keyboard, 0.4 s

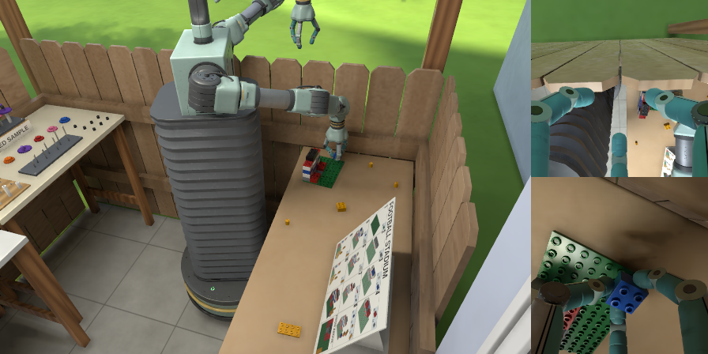R 265 974 1309, 4 100 -2, 90 -4 -43, 25, tips 0 -14 144, 22 12 146, -19 9 146. L 125 537 1507, -1 100 0, 98 1 18, 60, tips 0 38 146, 33 -19 147, -33 -19 147. Base. Camera 1014, -3 64 77, 100 5 0

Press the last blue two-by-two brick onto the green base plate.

R> f12 s1 q1 j1 x15
